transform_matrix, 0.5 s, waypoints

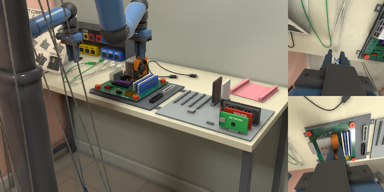R 472 -69 964, 0 0 -100, 0 -100 0, 13. L 349 225 935, 0 0 -100, 0 -100 0, 26. Base. Camera -798 -1001 1489, 74 53 -42, 58 -82 -3
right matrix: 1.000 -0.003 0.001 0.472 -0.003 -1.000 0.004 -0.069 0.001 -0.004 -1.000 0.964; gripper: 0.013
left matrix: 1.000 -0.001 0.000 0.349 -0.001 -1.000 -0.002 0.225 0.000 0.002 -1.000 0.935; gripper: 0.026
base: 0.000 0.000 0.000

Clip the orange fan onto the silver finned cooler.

right matrix: 1.000 0.005 0.008 0.472 0.005 -1.000 -0.003 -0.069 0.008 0.003 -1.000 0.964; gripper: 0.024
left matrix: 1.000 -0.001 -0.005 0.349 -0.001 -1.000 -0.009 0.225 -0.005 0.009 -1.000 0.935
